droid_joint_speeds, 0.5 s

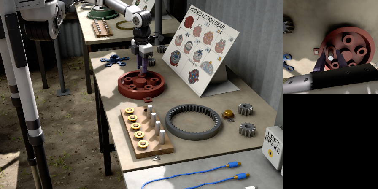R joints -52 99 98 125 87 78 109, 631 -61 66, 0 0 -100, 0 -100 0, 34. Torso joints 680. Base. Camera -37 -1267 726, 42 76 -50, 87 -49 -1

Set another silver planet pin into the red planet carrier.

[0.18, 0.13, -0.21, 0.06, -0.22, 0.10, -0.24, 0.69, 0.000, 0.000, 0.000, 0.000]
